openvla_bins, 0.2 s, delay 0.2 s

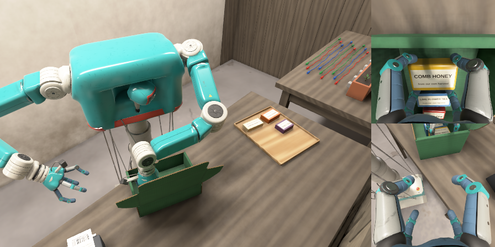R -400 237 946, 71 45 54, -38 89 -24, 91, tips 0 -52 123, 53 0 123, 0 53 123, -53 0 123. L -137 262 987, 1 74 68, -93 -24 28, 78, tips 0 49 123, 46 0 123, 0 -42 123, -40 0 123. Base. Camera 1676, -2 -74 -67

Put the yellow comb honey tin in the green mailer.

128 128 128 128 128 128 185 128 128 128 128 128 128 128 128 128 128 128 128 128 129 129 128 128 128 132 128 137 129 144 129 130 126 113 131 115 129 130 128 128 128
